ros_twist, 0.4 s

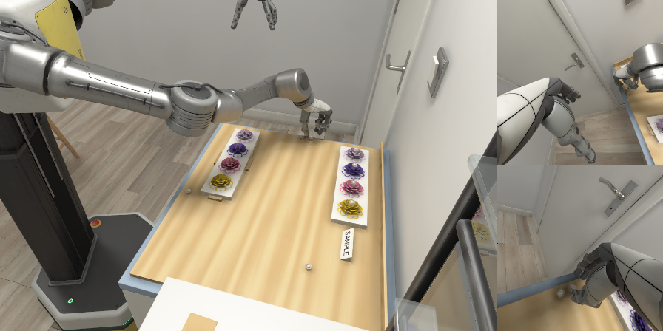R 831 0 48, 0 0 -100, 93 36 0, 30, tips 15 28 135, 26 74 136, 7 74 135, -11 43 72. L 643 191 336, 0 0 -100, -100 0 0, 104, tips 9 10 133, 25 -112 135, 6 -113 135, -11 -113 131. Base. Camera 524 -952 702, 8 77 -64, 100 -9 1

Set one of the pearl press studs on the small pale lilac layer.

right_twist: {linear: {x: -0.002, y: 0.002, z: -0.033}, angular: {x: 0.00, y: 0.00, z: 0.02}}
right_gripper: {position: 0.028}
right_thumb: {thumb_x: 0.000, thumb_y: 0.004, thumb_z: 0.000}
right_index: {index_x: 0.000, index_y: -0.006, index_z: 0.000}
right_middle: {middle_x: 0.000, middle_y: -0.003, middle_z: 0.000}
right_ring: {ring_x: 0.000, ring_y: 0.000, ring_z: 0.000}
left_twist: {linear: {x: 0.000, y: 0.000, z: 0.000}, angular: {x: 0.00, y: 0.00, z: 0.00}}
left_gripper: {position: 0.104}
left_thumb: {thumb_x: 0.000, thumb_y: 0.000, thumb_z: 0.000}
left_index: {index_x: 0.000, index_y: 0.000, index_z: 0.000}
left_middle: {middle_x: 0.000, middle_y: 0.000, middle_z: 0.000}
left_ring: {ring_x: 0.000, ring_y: 0.000, ring_z: 0.000}
cmd_vel: {linear: {x: 0.000, y: 0.000}, angular: {z: 0.000}}
